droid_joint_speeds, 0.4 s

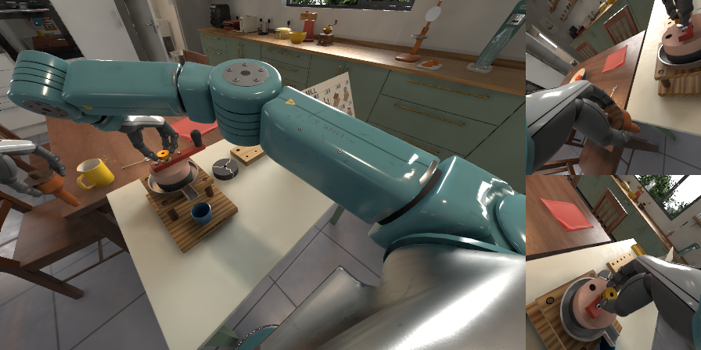R joints 111 -7 -94 50 -113 110 -67, 616 -44 206, 0 0 -100, 45 -89 0, 23, tips 16 28 124, 22 65 125, 4 68 125. L joints 92 31 -61 65 76 -72 -6, 682 198 193, 0 0 -100, -82 57 0, 46, tips 15 -14 125, 21 -74 125, 4 -75 125. Torso joints 237. Base. Camera 164 -47 493, 57 -41 -71, -59 -81 0

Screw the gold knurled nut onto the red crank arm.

[0.05, 0.70, 0.05, 1.20, -0.16, -0.69, -0.91, 0.69, 0.003, -0.010, 0.001, -0.001, 0.007, 0.001, 0.000, 0.007, 0.001, 0.01, 0.00, 0.00, -0.01, 0.00, 0.00, -0.01, 0.68, 0.000, 0.000, 0.000, 0.000, 0.000, 0.000, 0.000, 0.000, 0.000, -0.003, 0.000, 0.000, 0.000]
